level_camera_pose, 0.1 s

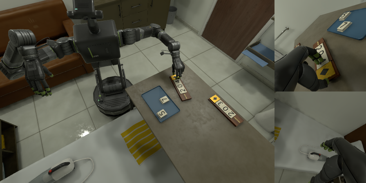R -448 540 390, 0 100 0, 23 0 -97, 96, tips 15 -12 123, 21 106 124, 4 106 125, -13 107 122, -28 104 102. L 296 816 664, 7 96 -26, -25 27 93, 48, tips 15 -15 124, 24 -78 125, 7 -78 125, -10 -40 66, -21 -40 59. Base. Camera 849, -1 84 54, 100 1 0
R388635348500600500523500403096t500500500i500500500m500500500r500500500l500500500 L574704416507596474475527593048t500500500i500500500m500500500r500500500l500500500 B500500500

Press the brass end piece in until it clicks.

Lm500501500
